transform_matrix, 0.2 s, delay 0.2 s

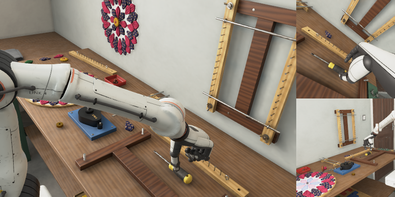R 571 -139 874, 1 1 -100, 100 -1 1, 29, tips 21 31 177, 22 102 178, 9 61 105, -14 57 93, -30 55 84. Base. Camera 7 -564 1524, 57 65 -50, 77 -64 5
matrix: 0.010 1.000 0.007 0.571 1.000 -0.010 0.011 -0.139 0.011 0.007 -1.000 0.874; gripper: 0.029; thumb: 0.021 0.031 0.177; index: 0.022 0.102 0.178; middle: 0.009 0.061 0.105; ring: -0.014 0.057 0.093; little: -0.030 0.055 0.084
base: 0.000 0.000 0.000

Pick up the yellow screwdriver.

matrix: -0.037 0.999 0.006 0.574 0.999 0.037 0.010 -0.150 0.009 0.006 -1.000 0.847; gripper: 0.028; thumb: 0.021 0.032 0.177; index: 0.021 0.101 0.178; middle: 0.008 0.061 0.105; little: -0.030 0.056 0.084
